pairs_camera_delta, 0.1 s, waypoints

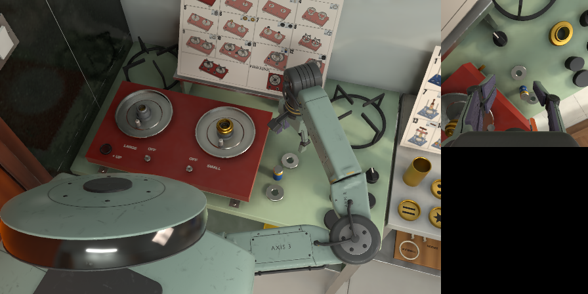R 194 -27 1207, 5 50 87, 57 70 -43, 72. Base. Camera 1918, -5 -49 -87

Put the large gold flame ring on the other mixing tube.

position x=+27 y=+9 z=+3 rotation rx=+0.2 ry=+0.7 rz=+0.8 | base forward=+0 left=-1 turn_left=+0.0
